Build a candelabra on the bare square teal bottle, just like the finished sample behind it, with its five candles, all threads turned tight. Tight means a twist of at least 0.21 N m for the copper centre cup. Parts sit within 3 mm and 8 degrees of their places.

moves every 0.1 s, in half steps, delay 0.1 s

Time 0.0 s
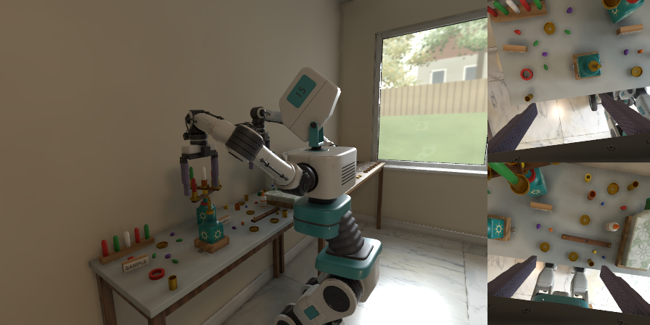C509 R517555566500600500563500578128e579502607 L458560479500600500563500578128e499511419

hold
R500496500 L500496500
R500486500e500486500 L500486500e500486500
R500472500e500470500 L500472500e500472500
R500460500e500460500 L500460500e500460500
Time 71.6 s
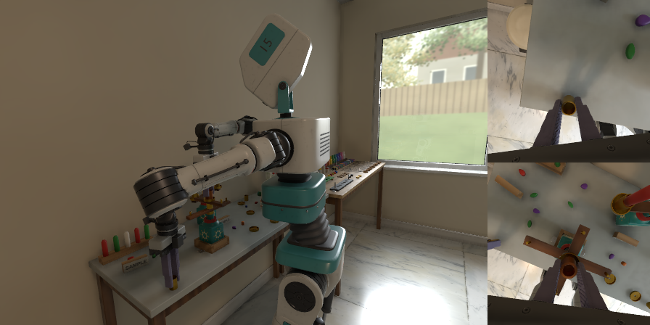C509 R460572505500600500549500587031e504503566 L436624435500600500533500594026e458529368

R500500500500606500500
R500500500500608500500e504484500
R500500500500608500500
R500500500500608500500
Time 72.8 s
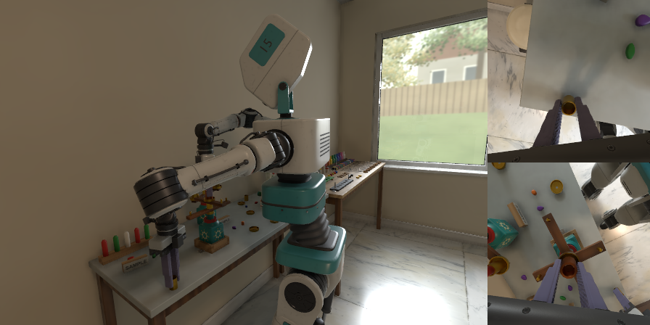C509 R460572505500600500519500402031e506493563 L436624435500600500533500594026e458529368

R500500500500608500500
R500500500500608500500
R500500500500606500500
R500500500500606500500
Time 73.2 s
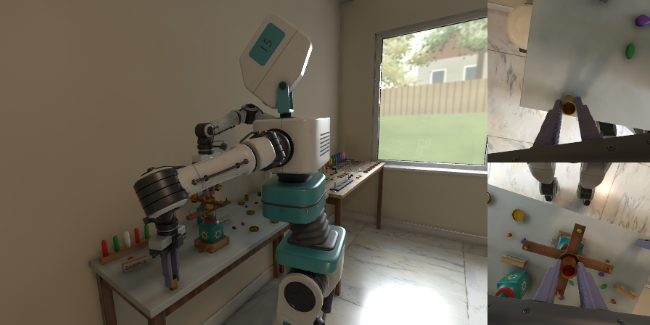C509 R460572505500600500441500419031e507488561 L436624435500600500533500594026e458529368

R500500500500608500500
R500500500500608500500
R500500500500608500500e508468479
R500500500500600500510
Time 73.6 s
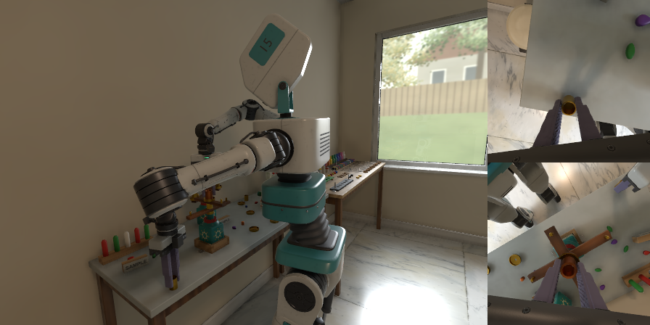C509 R460572505500600500401500487031e508482559 L436624435500600500533500594026e458529368

R500500500500564500508
R500500500500524500500
R500500500500506500500
hold
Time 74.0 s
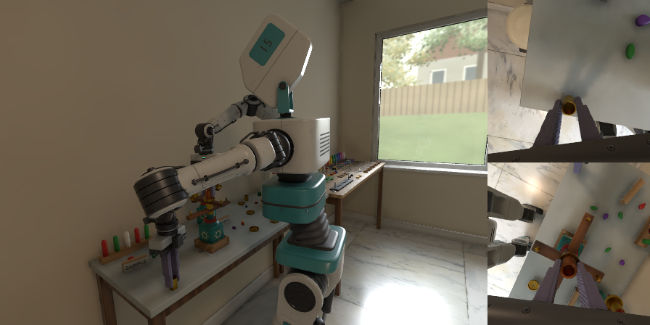C509 R460572505500600500407500536037e509478555 L436624435500600500533500594026e458529368

hold
hold
hold
hold
R500500500500454500500
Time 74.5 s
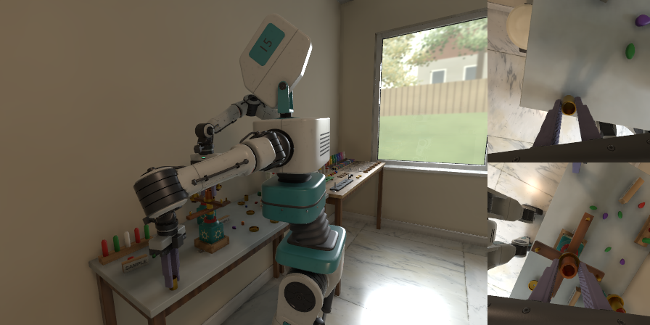C509 R459572505500600500407500536039e509478555 L436624435500600500533500594026e458529368

R500500500500408500500
R499500502500392500500
R500500500500392500500
R500500500500392500500
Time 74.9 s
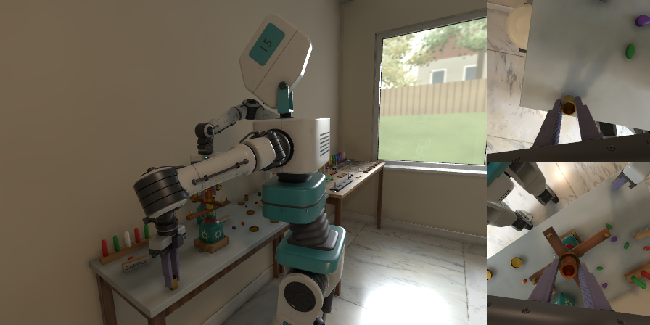C509 R459572505500600500404500473039e508482559 L436624435500600500533500594026e458529368

R500500500500392500500
R500500500500392500500
R500500500500392500500
R500502500499392502500
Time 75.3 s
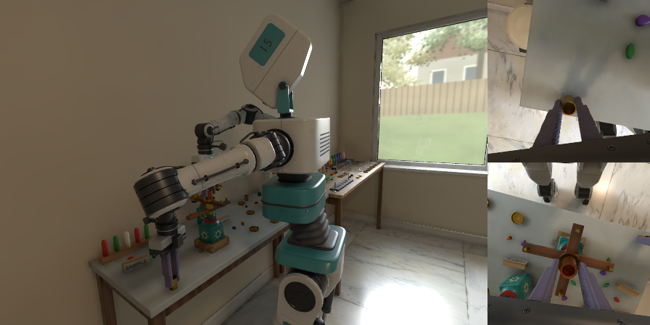C509 R460572505500600500454500411039e506488562 L436624435500600500533500594026e458529368

R500502500499392502500
R500500500500392500500e497514505
R500500500500392500500
R500500500500392500500
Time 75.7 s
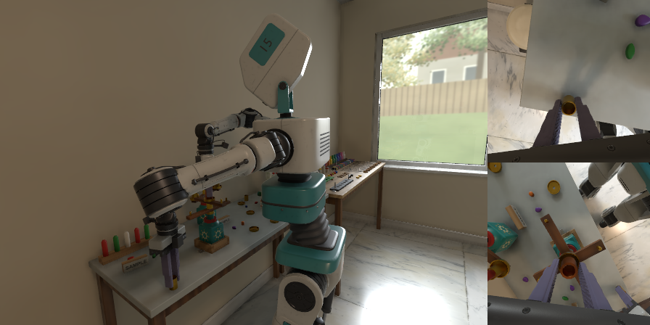C509 R459572505500600500534500406039e506493564 L436624435500600500533500594026e458529368

R502500501500392500500
R500500500500392500500
R500500500500392500500
R498500499500392500500
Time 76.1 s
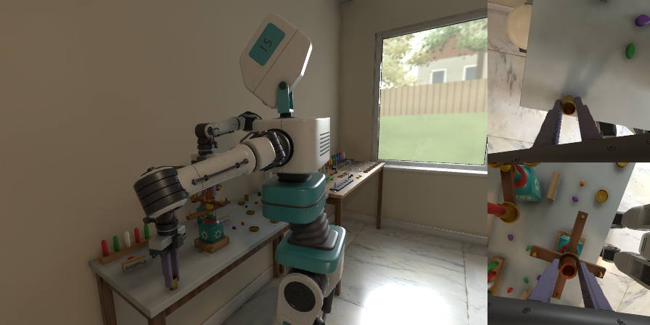C509 R460572505500600500592500461039e505497565 L436624435500600500533500594026e458529368

R500500500500392500500
R500500500500392500500e499508502
R500500500500392500500
R500500500500392500500
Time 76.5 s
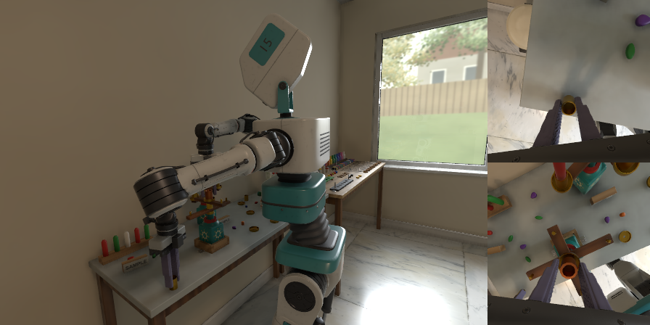C509 R459572505500600500591500540039e504501565 L436624435500600500533500594026e458529368

R500500500500392500500
R500500500500392500500
R502500501500392500500
R500500500500392500500
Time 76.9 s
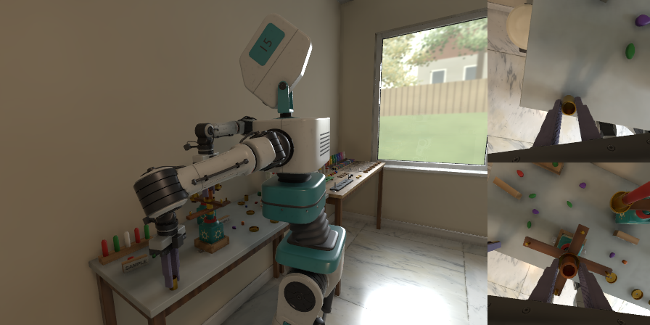C509 R460572505500600500533500594039e504504566 L436624435500600500533500594026e458529368

R500500500500392500500
R500502500500392500500
R500500500500400500461
R500500500500438500500
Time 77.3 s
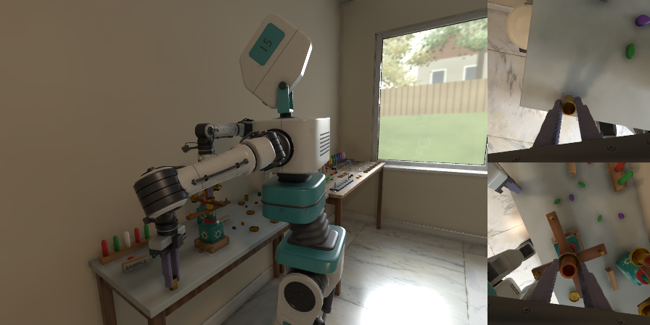C509 R460572505500600500454500589039e503507566 L436624435500600500533500594026e458529368

hold
hold
hold
R500500500500502500500
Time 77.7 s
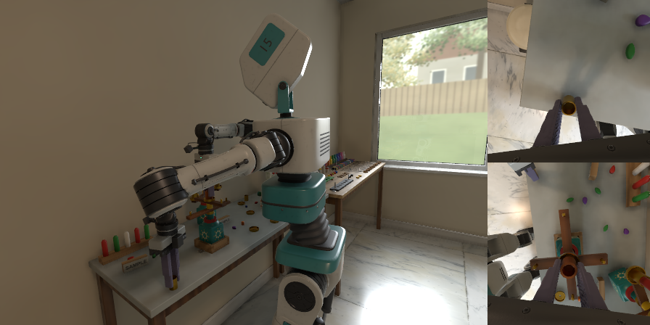C509 R460572505500600500439500579031e503507566 L436624435500600500533500594026e458529368

hold
hold
hold
R500500500500546500500e504488502
R500500500500590500500
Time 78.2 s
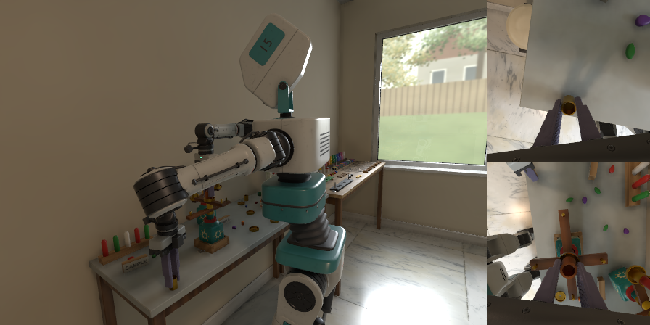C509 R460572505500600500439500580031e503507566 L436624435500600500533500594026e458529368

R500500500500606500500
R500500500500608500500
R500500500500608500500
R500500500500608500500
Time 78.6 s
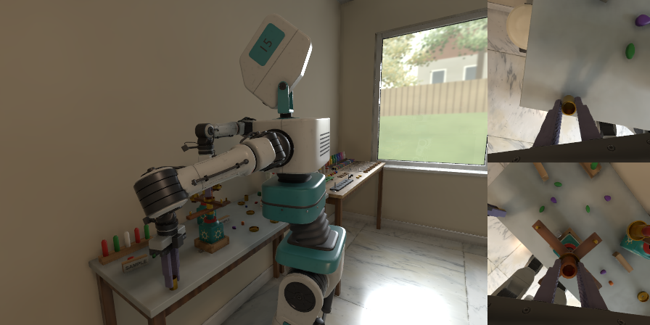C509 R460572505500600500509500600031e504505566 L436624435500600500533500594026e458529368

R500500500500608500500
R500500500500608500500
R500500500500608500500e502482496
R500500500500606500500
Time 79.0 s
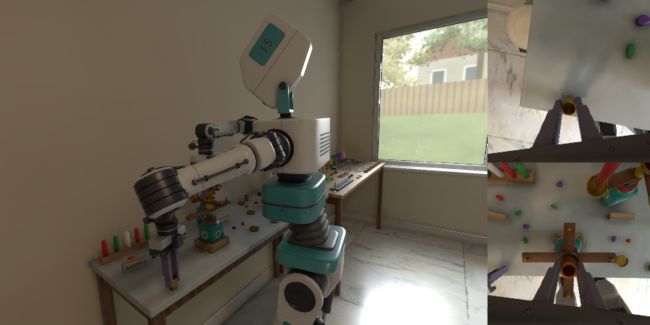C509 R460572505500600500579500561031e504503566 L436624435500600500533500594026e458529368

R500500500500606500500
R500500500500608500500
R500500500500608500500
R500500500500608500500e503480495
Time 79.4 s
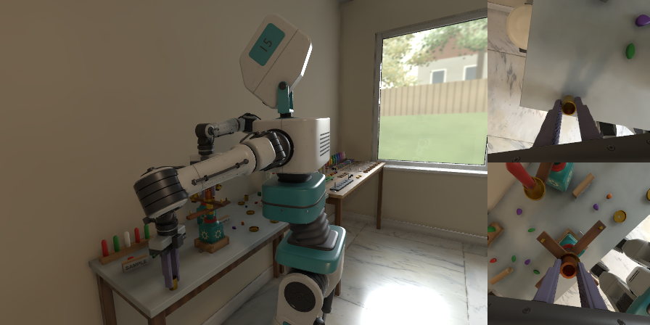C509 R459572505500600500599500485031e505499565 L436624435500600500533500594026e458529368

R500500500500608500500
R500500500500608500500
R500500500498608499500
R500500500498608499500
